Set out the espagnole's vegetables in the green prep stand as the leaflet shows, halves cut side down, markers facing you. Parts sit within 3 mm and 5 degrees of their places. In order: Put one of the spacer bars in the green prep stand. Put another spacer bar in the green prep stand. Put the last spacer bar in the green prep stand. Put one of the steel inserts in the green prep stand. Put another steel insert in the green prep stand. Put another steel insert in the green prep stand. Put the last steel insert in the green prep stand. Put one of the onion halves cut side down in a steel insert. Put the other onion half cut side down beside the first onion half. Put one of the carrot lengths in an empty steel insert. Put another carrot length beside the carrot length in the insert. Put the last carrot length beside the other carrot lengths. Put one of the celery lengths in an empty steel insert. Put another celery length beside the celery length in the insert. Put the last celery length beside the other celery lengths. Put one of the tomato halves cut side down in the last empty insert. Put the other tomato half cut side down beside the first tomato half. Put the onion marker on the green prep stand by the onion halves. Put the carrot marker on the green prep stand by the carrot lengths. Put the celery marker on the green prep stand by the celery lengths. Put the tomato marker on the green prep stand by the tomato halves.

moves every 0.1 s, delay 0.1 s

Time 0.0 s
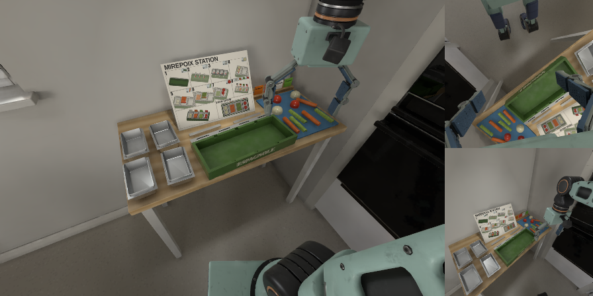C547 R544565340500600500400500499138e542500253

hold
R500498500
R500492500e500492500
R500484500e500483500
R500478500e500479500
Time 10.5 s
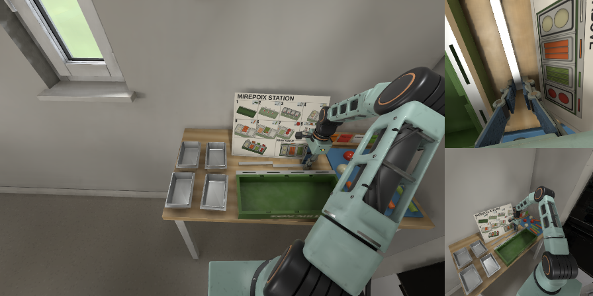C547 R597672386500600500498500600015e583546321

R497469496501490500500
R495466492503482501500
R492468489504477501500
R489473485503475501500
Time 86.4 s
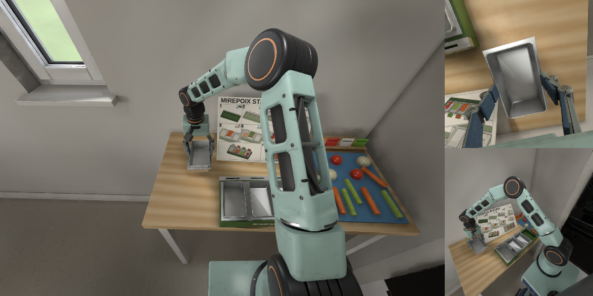C547 R476646386499600502400499497085e526528326

R536480469e526472471
R544492465
R550498465
R553499469
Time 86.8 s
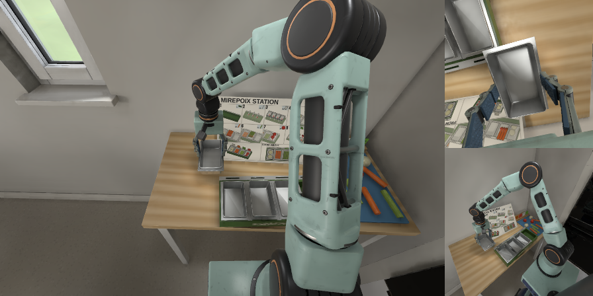C547 R490639374499600502400500496085e534518316

R556500474
R556500477
R557499478499501499500
R558499480
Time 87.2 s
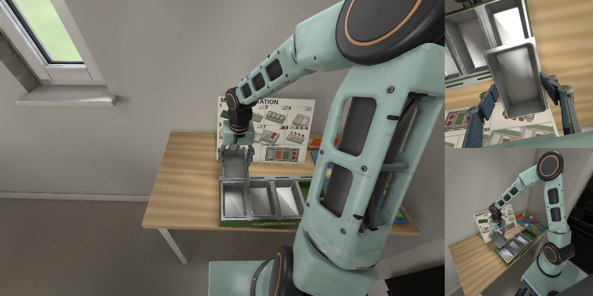C547 R517639360499600501400499497085e545509299

R558499482
R558500483e517495481
R558500483
R559500482
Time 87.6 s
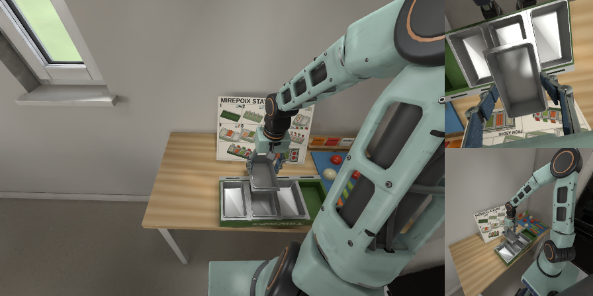C547 R540639353500600501400500497085e551506292

R557499483
R557500483
R559502482
R557505483500501500500
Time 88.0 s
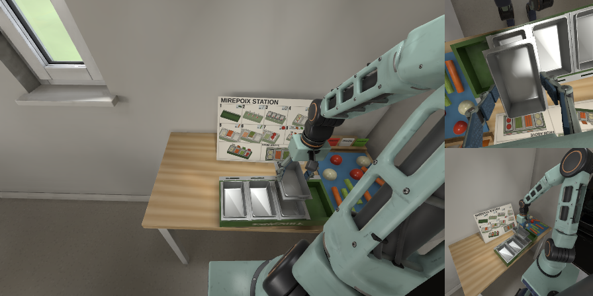C547 R566639346500600501400500497085e557506285

R548511486
R537517489
R521519494
R507517498e514509507
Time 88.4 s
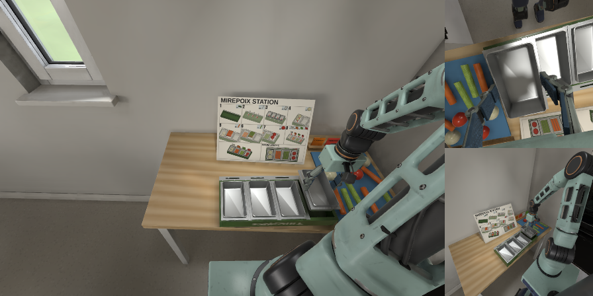C547 R587644339499600501400499498085e567509284

R500510500
hold
hold
hold
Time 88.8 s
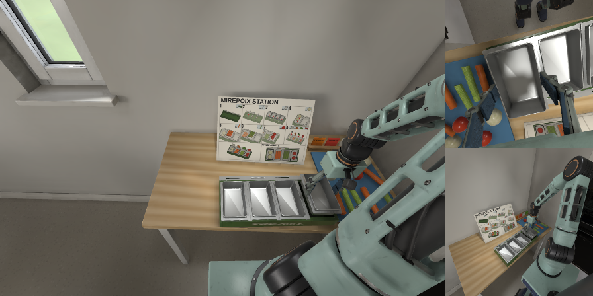C547 R589649339500600501400500498085e571511286

R500500500
R500503500
R500508500
R500514500500499500500
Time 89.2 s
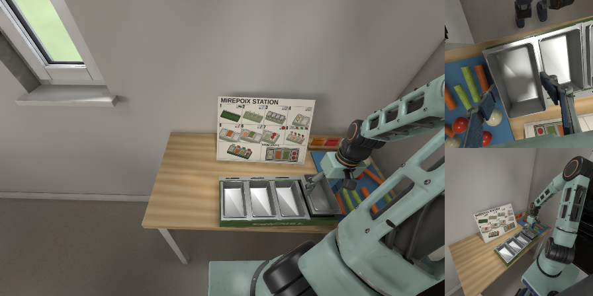C547 R590651339500600501400500498085e572512287

R500519500
R500520500
R500516500
R499509500
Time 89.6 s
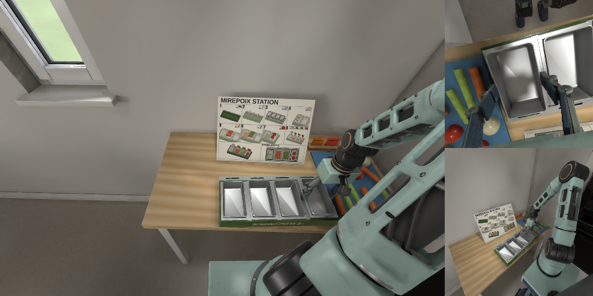C547 R590659339500600501400500497085e575516292

hold
hold
hold
R501500500
R501500500500500500510
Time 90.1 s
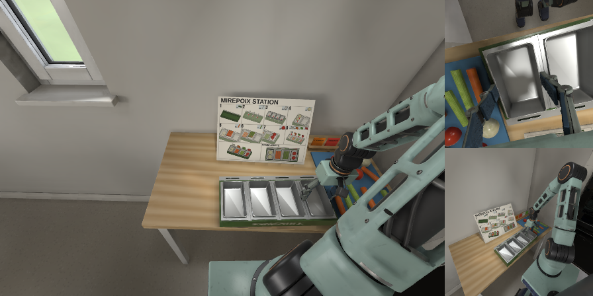C547 R589660339500600501400500497085e575516292

R500500500500500500504
R500500500
hold
R500499500
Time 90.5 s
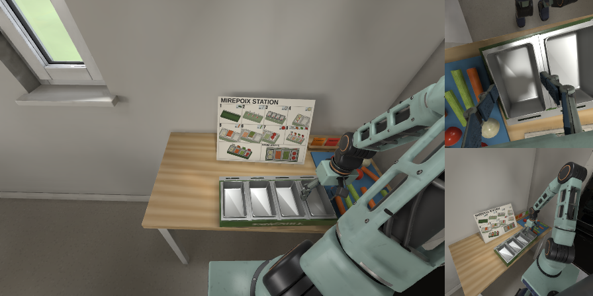C547 R590660339500600501400500497090e576516292

R500489500
R500479500
R500476499
R500480500
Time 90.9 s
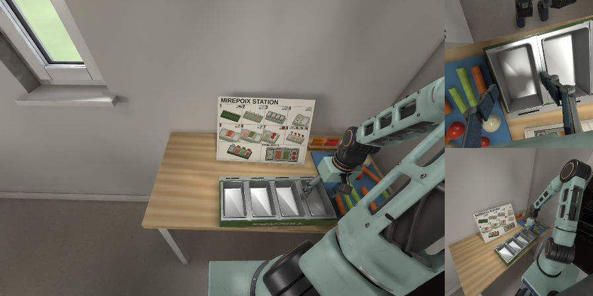C547 R590654339500600501400500497090e574514290

R500489500
R500496500
hold
hold
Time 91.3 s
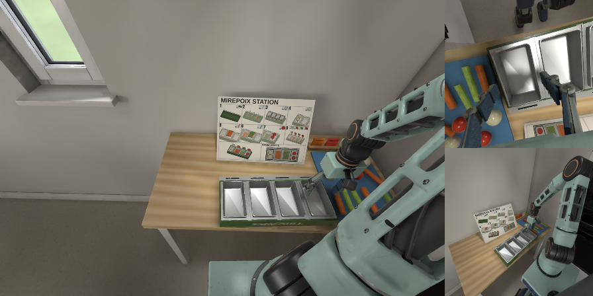C547 R590649339500600501400500497090e571511286

hold
B500497500
B499492500
B498485500
B497480500
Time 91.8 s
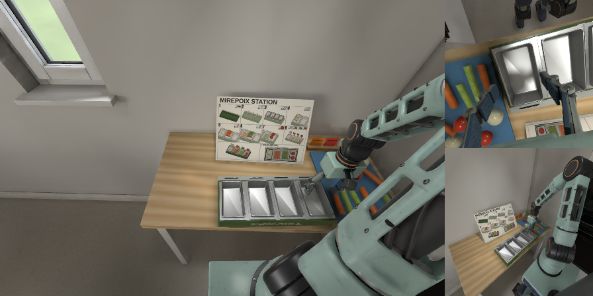C547 R590649339500600501400500497090e570511286

B497475500
B497471500
B497468500
B496466501
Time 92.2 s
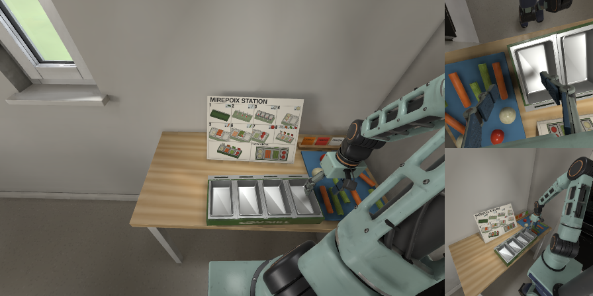C547 R590649339500600501400500497090e569511286

B496466501
B496466500
B497467500
B497470500
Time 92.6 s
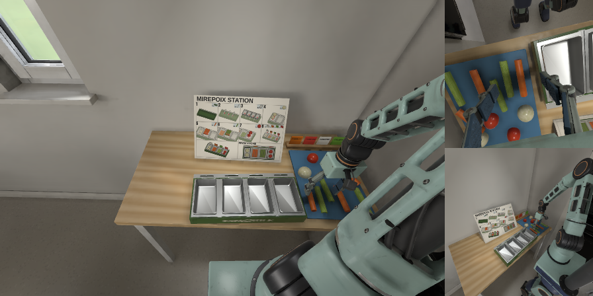C547 R589649339500600501400500497090e570511286

B497473500
B497477500
B498482500
B499487500
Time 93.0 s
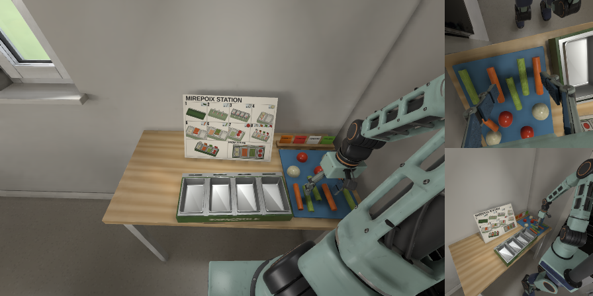C547 R589649339500600501400500497090e570511286

B499493500
hold
hold
hold
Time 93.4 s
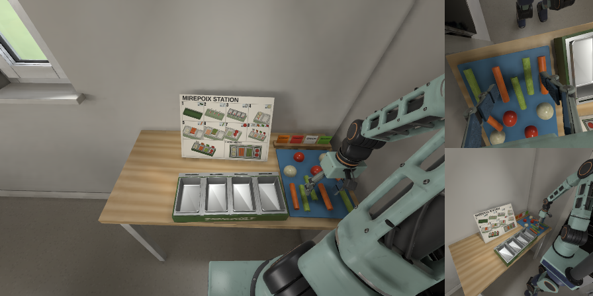C547 R590649339500600501400500497090e571511286

hold
hold
R505501508500501500486
R511502518500503500500
R517504528500508500500
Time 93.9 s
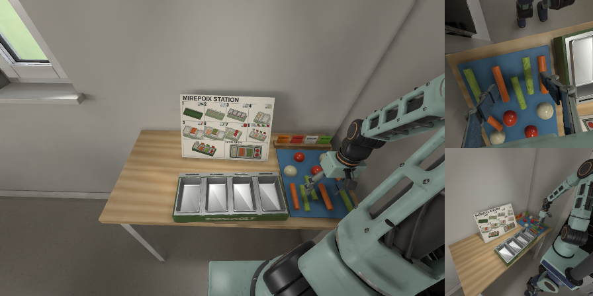C547 R591649340500600501400500498089e572512287

R522504536500514500500
R525505542499519500500
R528506547500522500500
R529506549500523499500
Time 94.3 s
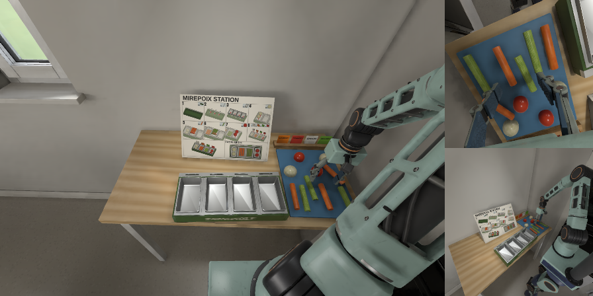C547 R601651358499600500402499522076e579523301

R530505548500523499500
R529506549501523499500
R530506548501522499500e510537530
R526505543500518499500e508537526
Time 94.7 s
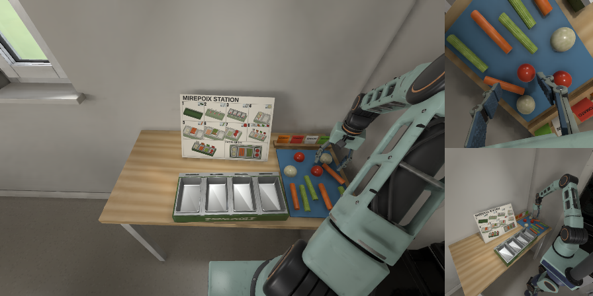C547 R613653377499600500414499551076e582534312

R522504536501514499500
R517503527501509499500
R511502518
R506501509
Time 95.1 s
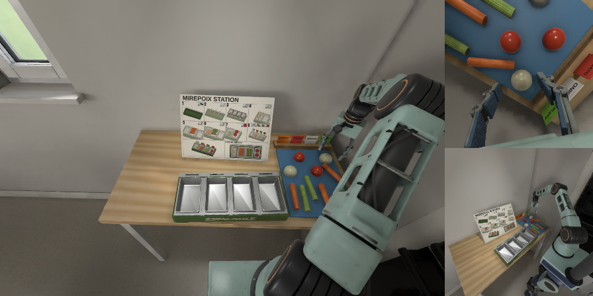C547 R622655393499600499427500569076e585550323

R502500503501500499500
R500500500
hold
R500501500500500500495
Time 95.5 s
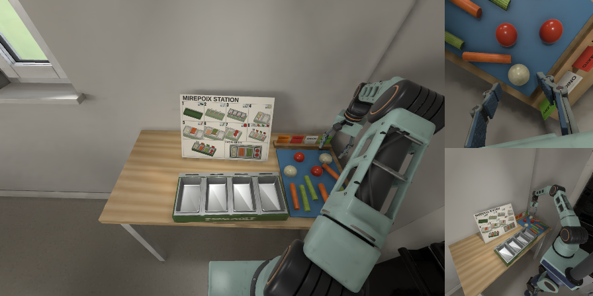C547 R623655395500600500428500569076e585552324

R499507499
R498515499
R498520499
R500519500
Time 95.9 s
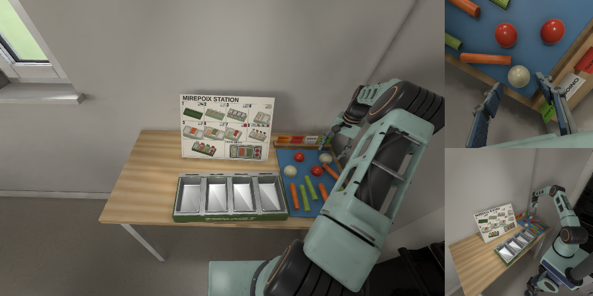C547 R623659395500600500428500569071e585553325

R500516500
R500511500
R500506500
hold
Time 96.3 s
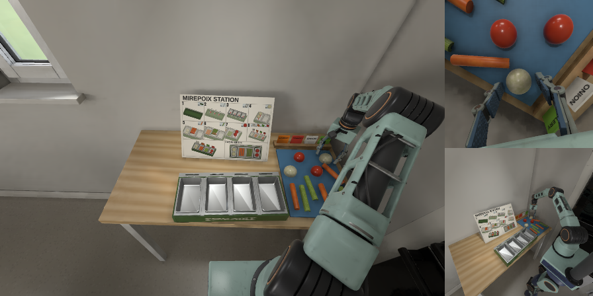C547 R623666395500600500428500569071e586557326

hold
R500500500501500500476
hold
hold
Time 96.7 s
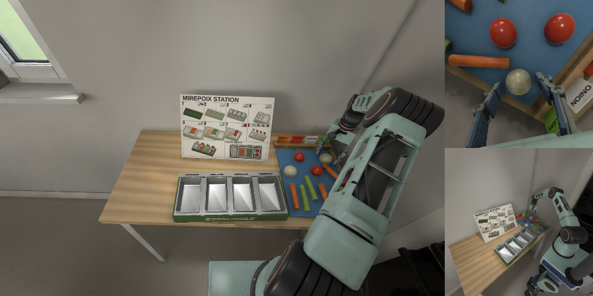C547 R623666395500600500428500569071e586557326

hold
hold
hold
hold
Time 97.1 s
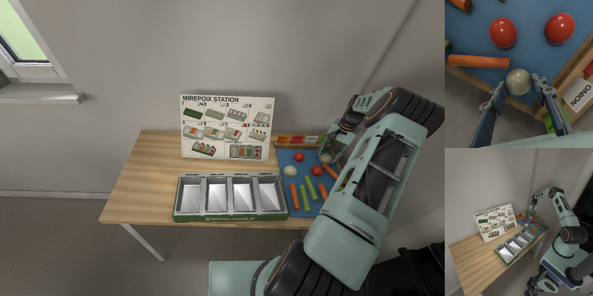C547 R623666395500600501428499569051e586557326

hold
R499490500
R497478499
R488467496
R476465493499500500500
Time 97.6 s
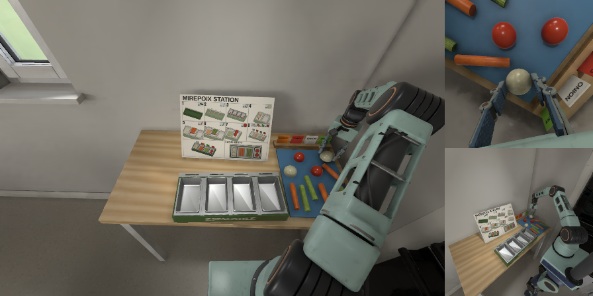C547 R622660394500600501428499569051e585554325

R462470489
R451478485
R446487483
R444494484e477472488
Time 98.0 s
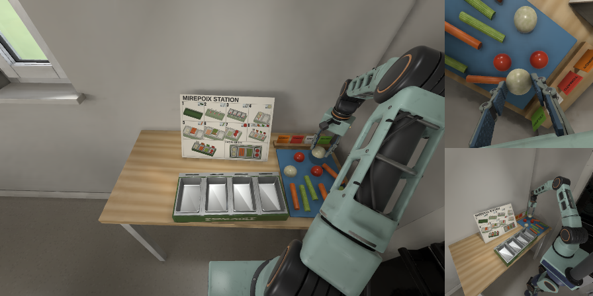C547 R604648389501600501428500569051e576536319

R443498484e478476489
R443499483
R443499483
R444499484
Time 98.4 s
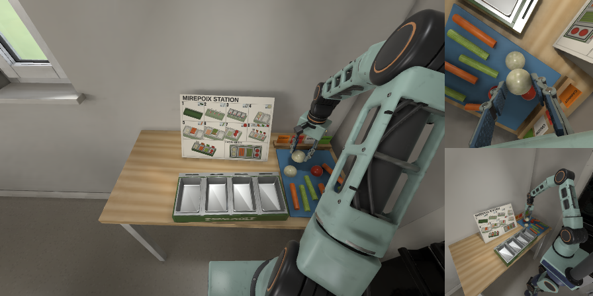C547 R579647382501600501428500569051e565525314

R444499484
R443500483500499500500
R443500483
R444499483
